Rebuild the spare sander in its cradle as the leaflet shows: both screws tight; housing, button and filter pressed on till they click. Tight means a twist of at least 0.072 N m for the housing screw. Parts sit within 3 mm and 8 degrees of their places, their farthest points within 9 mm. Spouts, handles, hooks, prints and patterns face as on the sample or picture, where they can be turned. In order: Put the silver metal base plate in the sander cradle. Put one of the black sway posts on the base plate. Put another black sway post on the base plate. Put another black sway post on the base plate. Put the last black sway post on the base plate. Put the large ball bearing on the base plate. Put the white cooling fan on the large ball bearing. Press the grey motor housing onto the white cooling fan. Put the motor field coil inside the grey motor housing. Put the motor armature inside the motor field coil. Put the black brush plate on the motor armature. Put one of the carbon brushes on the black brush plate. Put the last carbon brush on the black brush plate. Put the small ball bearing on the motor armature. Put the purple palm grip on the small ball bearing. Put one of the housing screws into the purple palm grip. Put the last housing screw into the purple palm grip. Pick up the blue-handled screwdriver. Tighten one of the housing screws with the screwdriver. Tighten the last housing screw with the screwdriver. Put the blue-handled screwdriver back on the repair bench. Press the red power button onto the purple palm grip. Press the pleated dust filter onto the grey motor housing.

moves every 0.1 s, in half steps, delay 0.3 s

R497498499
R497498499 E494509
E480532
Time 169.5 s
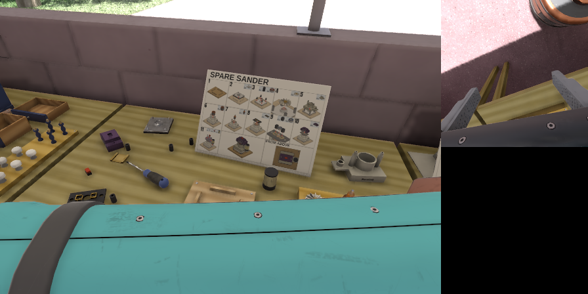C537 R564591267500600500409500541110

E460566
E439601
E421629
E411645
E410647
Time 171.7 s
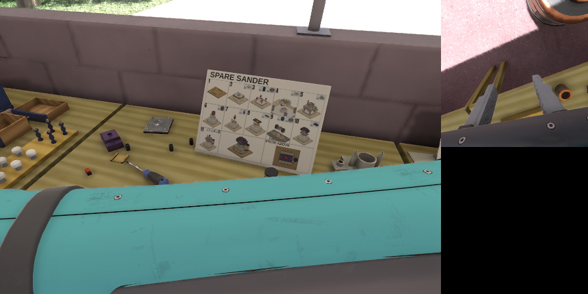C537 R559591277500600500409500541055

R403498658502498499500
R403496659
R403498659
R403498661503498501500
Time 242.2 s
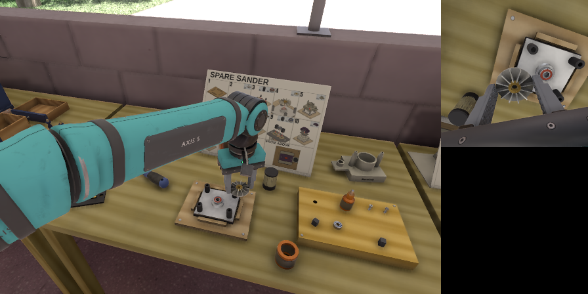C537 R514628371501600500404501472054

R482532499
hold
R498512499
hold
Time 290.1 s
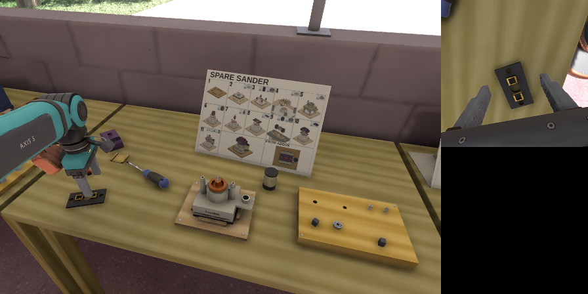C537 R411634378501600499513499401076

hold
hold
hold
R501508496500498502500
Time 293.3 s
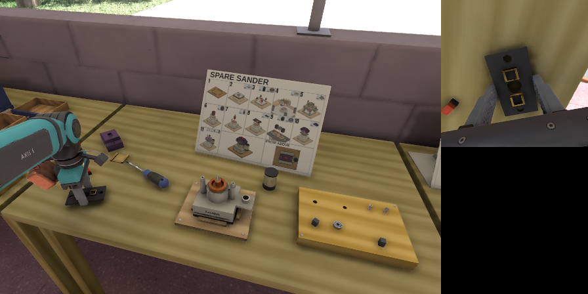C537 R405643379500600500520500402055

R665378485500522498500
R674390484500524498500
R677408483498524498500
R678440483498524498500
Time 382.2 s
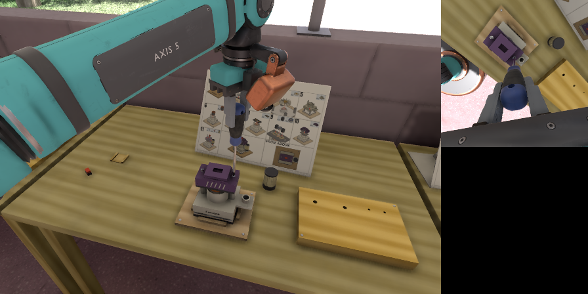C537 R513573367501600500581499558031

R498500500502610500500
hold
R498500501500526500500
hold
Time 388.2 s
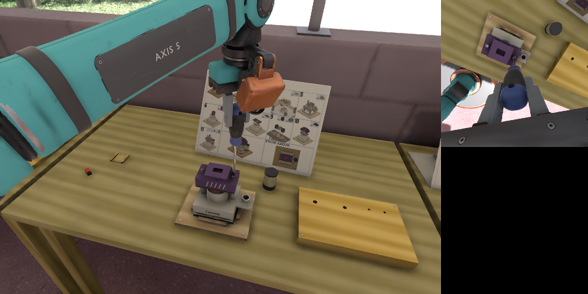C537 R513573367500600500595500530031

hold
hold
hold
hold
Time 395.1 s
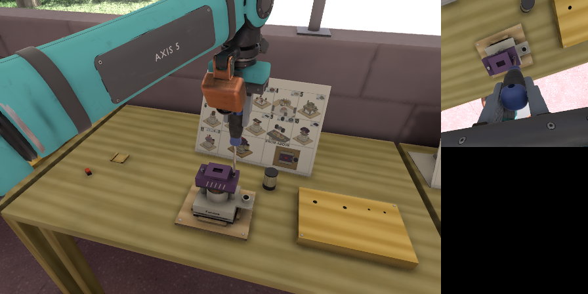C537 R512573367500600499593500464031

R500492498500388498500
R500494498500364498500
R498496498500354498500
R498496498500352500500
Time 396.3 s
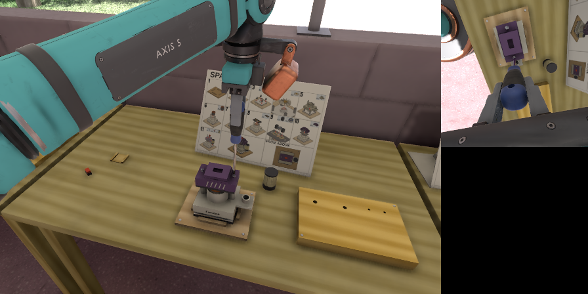C537 R513571367500600500516500599031

R497498501502348501500
R497498500502348501500
R494496500500348500500
R496496497500350500500
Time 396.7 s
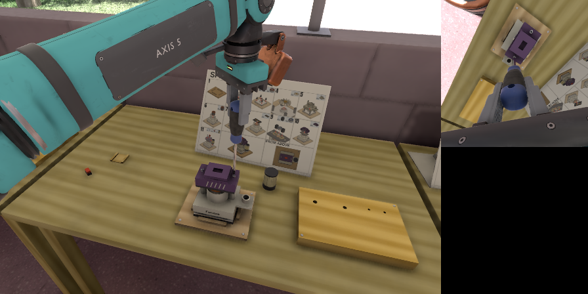C537 R513571368500600500439500579031

R496498499500350500500
R496498498500350500500
R496498500500350500500
R496500499500350500500
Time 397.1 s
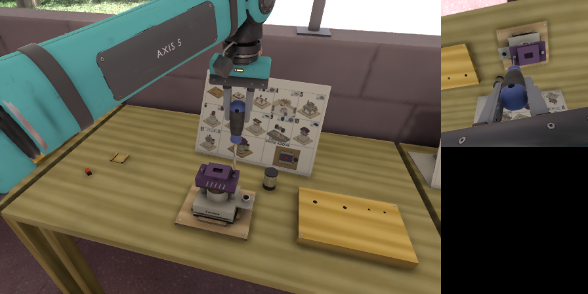C537 R513571368500600500400500509031

R497504498500354500500
R497508497498378499500
R498510497499416498500
R499508498500484500500
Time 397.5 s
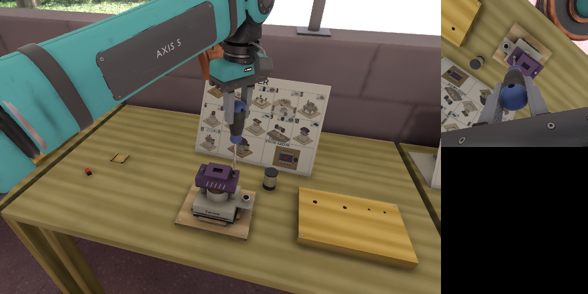C537 R512571368500600500425500434031

R499504498500548500500
R500500500500602500500
R500500500500632500500
R500500500500648500500
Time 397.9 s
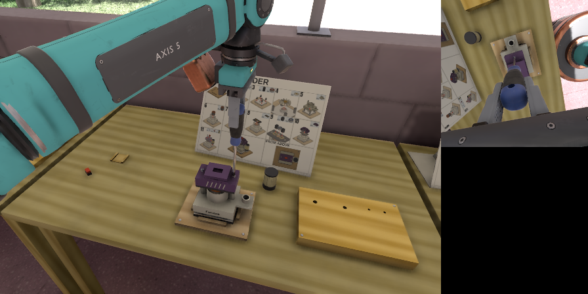C537 R512573368500600500468500405031

R500500500500652500500
R500500497500654500500
R499500497500654500500
R499500498502654500500
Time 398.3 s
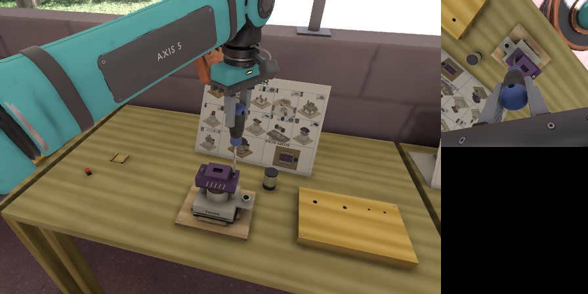C537 R512573368499600500421499439031

R498500498500654500500
R500500498500654500500
R499500498500654500500
R498500497502654499500
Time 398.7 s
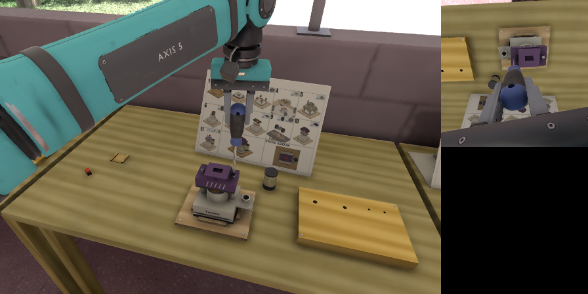C537 R513573368500600500401500517031

R497500497501654499500
R498500496501654498500
R497500497500654500500
R498500498502654500500
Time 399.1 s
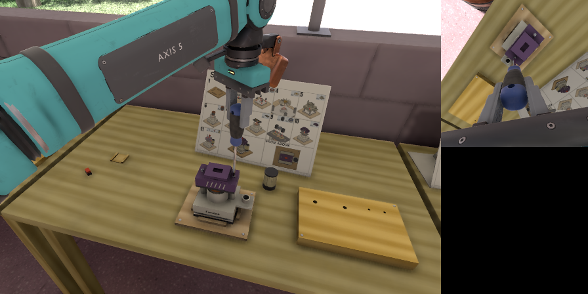C537 R513573368500600500445500583031

R498500498502654500500
R498500499500654500500
R497500499500654500500
R497500500500654500500
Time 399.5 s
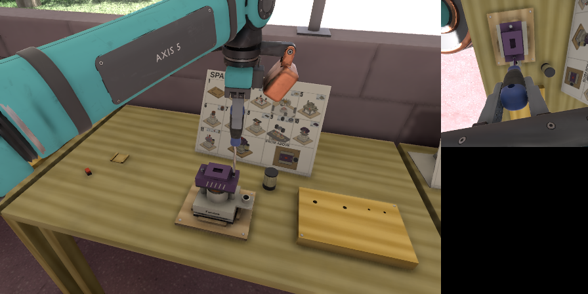C537 R513573367500600500524500597031

R496500499501654498500
R496500500501654498500
R496500499501646498500
R498500500500608500500
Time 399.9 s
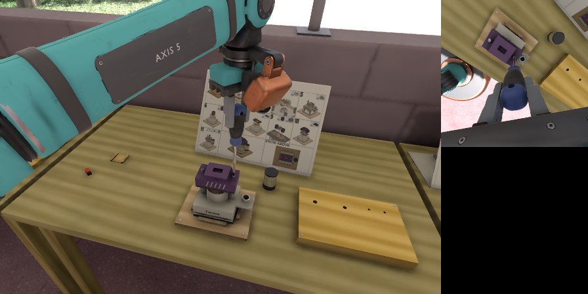C537 R513573367500600500587500549031

R498500500500564500500
hold
hold
R499500498
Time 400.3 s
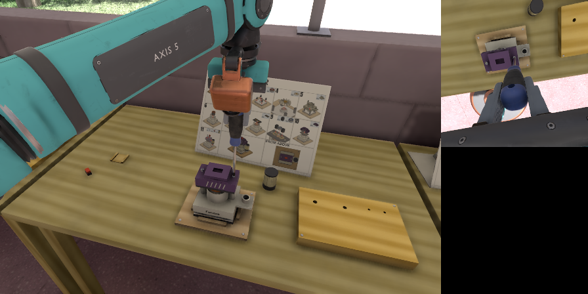C537 R512573367501600499596499474031

hold
R499498498502496499500
R499494498500488500500
R499490498500476500500
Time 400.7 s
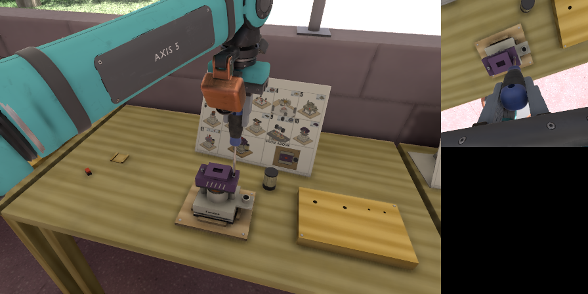C537 R512573367500600499593499463031

R499486498500462500500
R499486498502436499500
R499490496502404499500
R500494498500376500500
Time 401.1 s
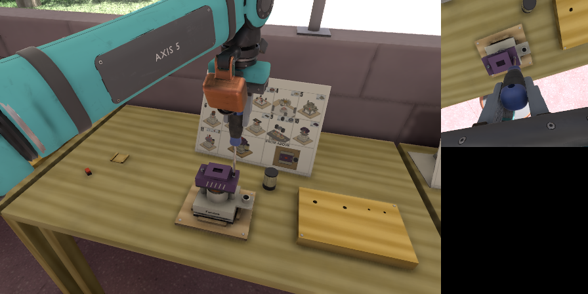C537 R512573367500600499595500467031

R500496498500358498500
R500496500500352498500
R498498499501350498500
R498496499500350500500
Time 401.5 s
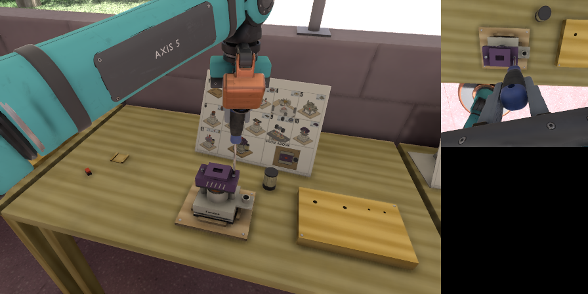C537 R513572367500600500599500510031

R498498499500350500500
R500498500500350500500
R500498500500350500500
R498496501499350498500
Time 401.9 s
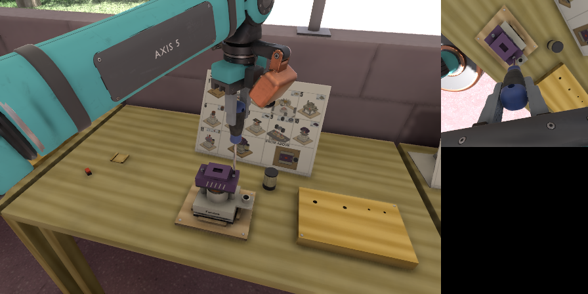C537 R513572367501600500562499579031

R498496500500350498500
R498496500500350500500
R498498499500350500500
R498498499500348500500
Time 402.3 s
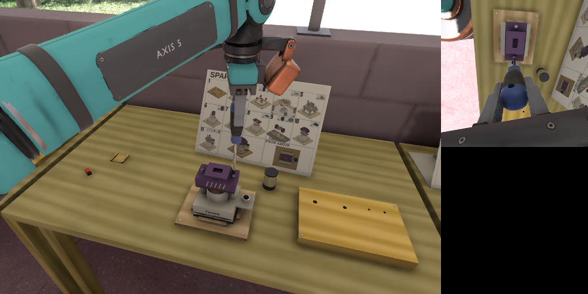C537 R513572368500600500485500599031

R497498500500348500500
R494496499500348500500
R496496500500350500500
R496498499500350500500
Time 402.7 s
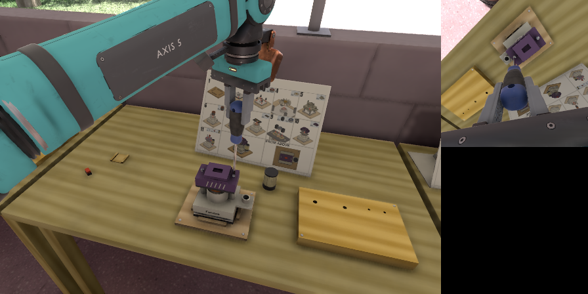C537 R513572368500600500418500557031

R496498498500350502500
R497500497498350502500
R496502498497350501500
R497506498500366500500
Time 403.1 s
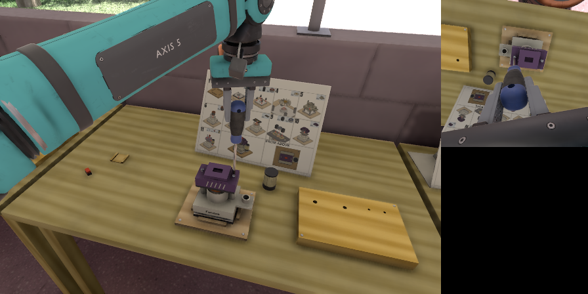C537 R513572368500600501405500469031

R496510498500394500500
R498508497500450500500
R499504498500516500500
R500502500500578500500
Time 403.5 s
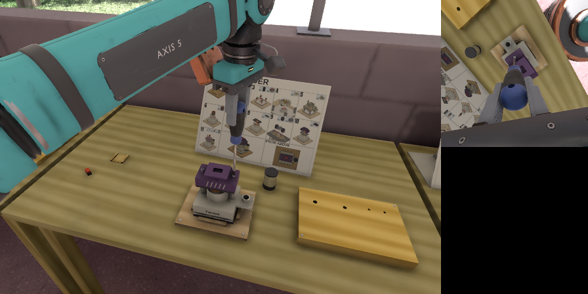C537 R512572368499600500447499415031

R500500500500618500500
R500500500500640500500
R499500498500650500500
R500500497500652500500
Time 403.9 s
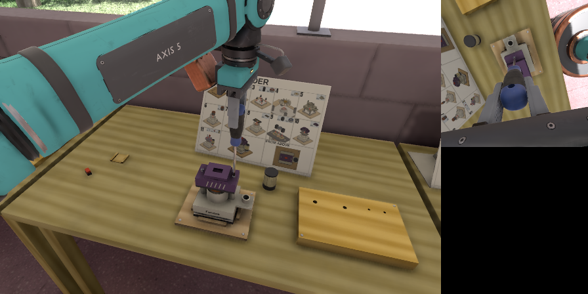C537 R512573368499600500455500411031

R499500497500654500500
R499500497500654500500
R498500498500654500500
R500500498500654500500
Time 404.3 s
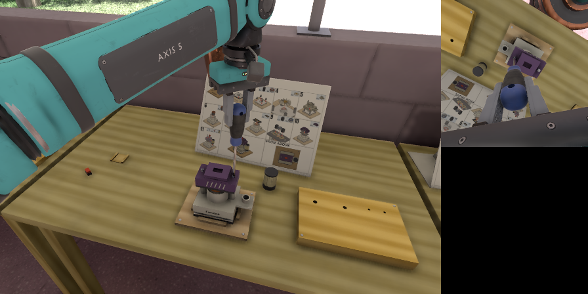C537 R513573368499600500406499466031

R499500498500654500500
R498500496500654500500
R497500497500654500500
R497500497501654498500
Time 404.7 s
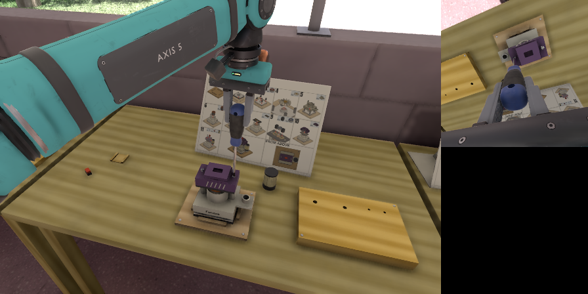C537 R513573368500600500411500546031

R497500496500654500500
R497500497500654500500
R498500498500654500500
R496500499500654500500
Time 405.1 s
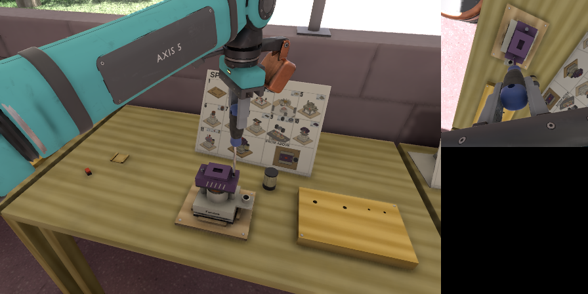C537 R513573367500600500473500596031

R497500499500652500500
R496500498500652500500
R496500498501652499500
R496500499501654498500
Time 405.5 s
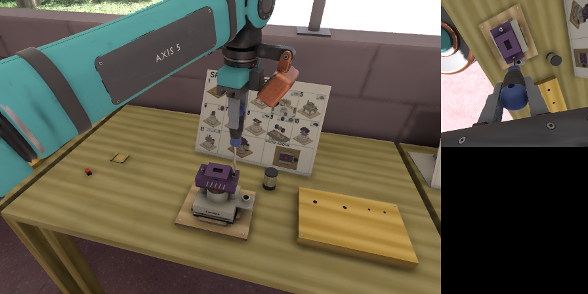C537 R513573367500600500553500585031

R496500500500654500500
R498500500500628500500
R498500500500584500500
hold
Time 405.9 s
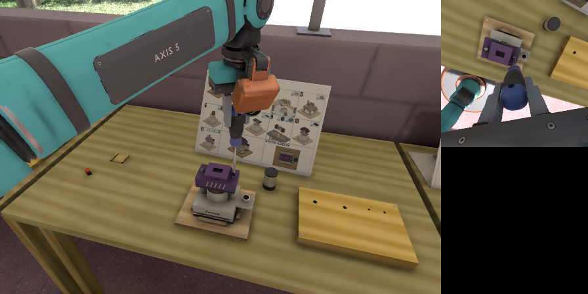C537 R512573367501600500598500520031

hold
R499500498
hold
hold
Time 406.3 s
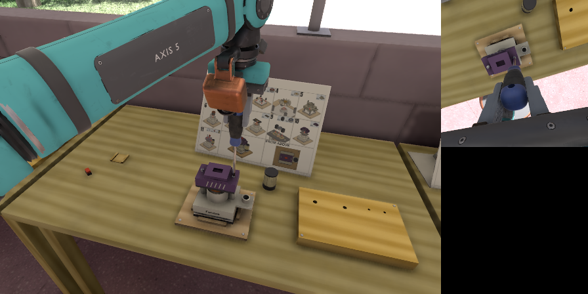C537 R512573367500600499593499464031

R499496498500492500500
R499492498500484500500
R499488498500468500500
R499486496502452499500
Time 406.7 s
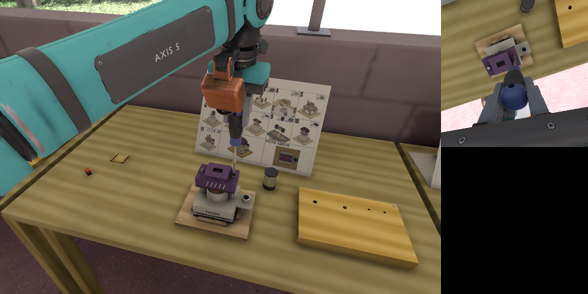C537 R512573367500600499593500463031

R499488496502418499500
R500492498500388500500
R500494498500364498500
R500496500500354498500
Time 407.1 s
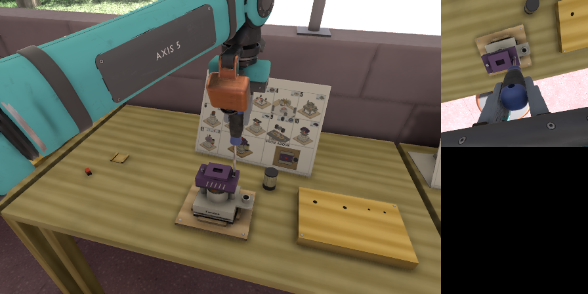C537 R512572367500600499597500475031

R498496500500352498500
R498496499500350500500
R500498500500350500500
R500498500500350500500
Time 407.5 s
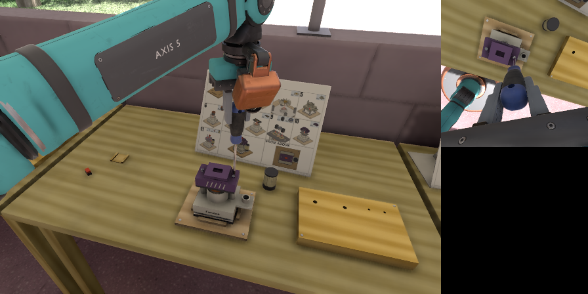C537 R513572367500600500592500539031

R500498500500350500500
R497498499500350500500
R498498498500350500500
R498498500500350500500
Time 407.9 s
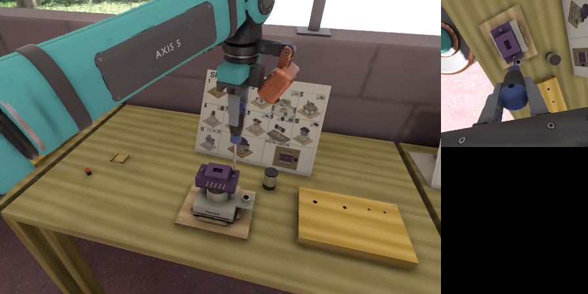C537 R513572368500600500535500594031

R498496500500350500500
R497496501500348500500
R497496500500348500500
R497498500500348500500
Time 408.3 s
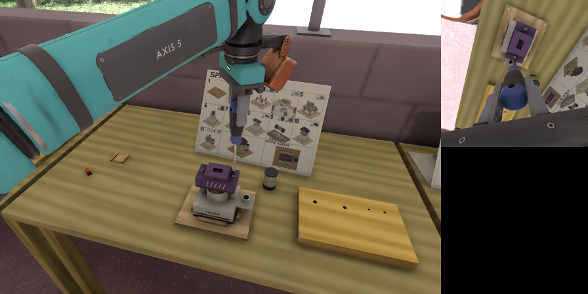C537 R513572368500600500456500590031

R497498499500350500500
R496498499501350502500
R496496498500350502500
R496498498500350500500
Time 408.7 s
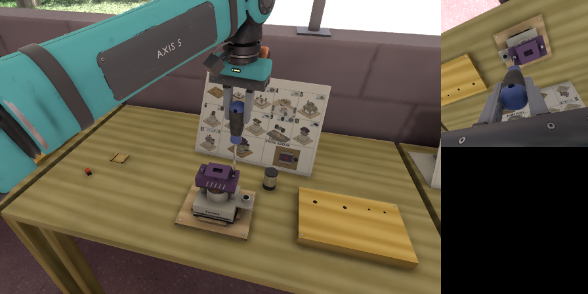C537 R513572368500600500404500529031

R497500497500350500500
R497504498500354500500
R496508499500378500500
R496510498500416500500
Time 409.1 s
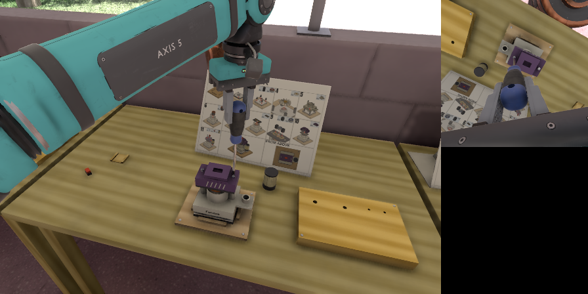C537 R513572368499600500413499451031

R497508499500484500500
R499502498500548500500
R500500500500604500500
R500500500500634500500
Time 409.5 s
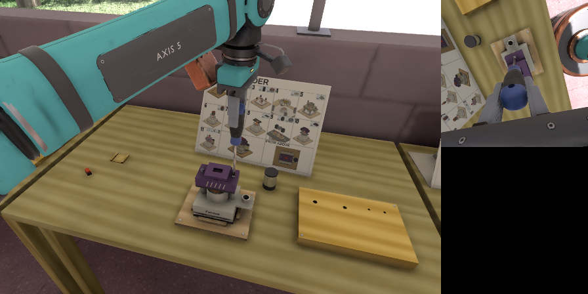C537 R512573368500600500465500406031

R500500500500648500500
R499500499500654500500
R500500497500656500500
R499500497500656500500
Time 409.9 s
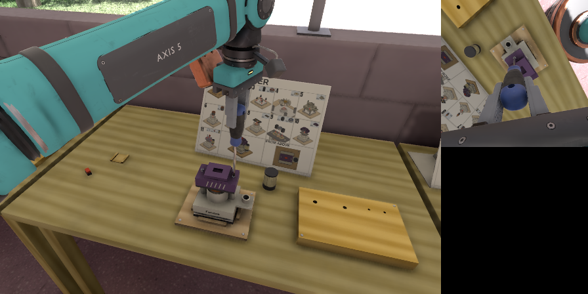C537 R512573368500600500434499425031

R500500498502656500500
R500500498500656500500
R500500498500656500500
R498500496500656500500
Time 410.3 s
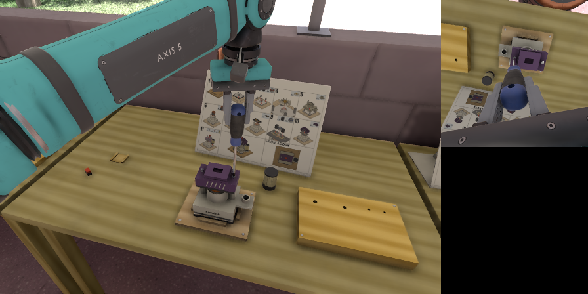C537 R513573368500600500400500498031

R498500497502656499500
R497502497501656499500
R498502496500658500500
R499502497500658500500
